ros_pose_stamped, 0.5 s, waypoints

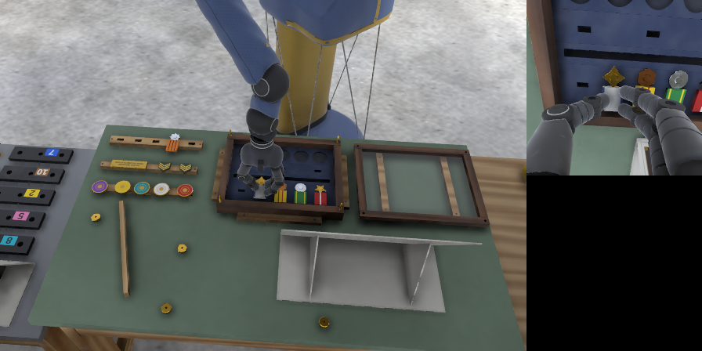R 542 -755 63, -1 0 -100, 64 77 0, 12, tips 0 -18 177, 15 17 178, -15 17 179. Base. Camera 1185 -1227 1094, -50 38 -78, 59 81 1
pose: {position: {x: 0.5416, y: -0.7546, z: 0.0631}, orientation: {x: -0.342, y: -0.940, z: -0.001, w: 0.003}}
gripper: {position: 0.0120}
thumb: {thumb_x: 0.0000, thumb_y: -0.0178, thumb_z: 0.1768}
index: {index_x: 0.0152, index_y: 0.0167, index_z: 0.1785}
middle: {middle_x: -0.0152, middle_y: 0.0166, middle_z: 0.1787}
base: {forward: 0.0000, left: 0.0000, turn_left: 0.000}

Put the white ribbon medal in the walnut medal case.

pose: {position: {x: 0.5427, y: -0.7541, z: 0.0522}, orientation: {x: -0.342, y: -0.940, z: -0.001, w: 0.003}}
gripper: {position: 0.0000}
thumb: {thumb_x: 0.0000, thumb_y: 0.0061, thumb_z: 0.1651}
index: {index_x: 0.0152, index_y: -0.0022, index_z: 0.1705}
middle: {middle_x: -0.0152, middle_y: -0.0024, middle_z: 0.1700}
base: {forward: -0.0001, left: 0.0000, turn_left: 0.000}
